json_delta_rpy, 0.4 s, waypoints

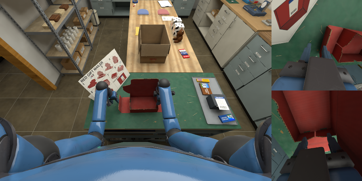R 491 -178 77, 1 0 -100, 100 3 1, 69. L 476 172 71, 1 -21 -98, 3 -98 21, 40. Base. Head 0 58. Camera 94 2 850, 53 0 -85, 0 -100 0

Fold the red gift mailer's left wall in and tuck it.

{"right": {"position": {"x": -0.2, "y": -0.6, "z": -12.8}, "rotation": {"roll": 0.1, "pitch": 0.6, "yaw": -0.1}, "grip": 0.74}, "left": {"position": {"x": 3.1, "y": -41.6, "z": -39.3}, "rotation": {"roll": -0.1, "pitch": 0.0, "yaw": 0.0}}, "base": {"forward": 0.0, "left": 0.2, "turn_left": 0.0}}
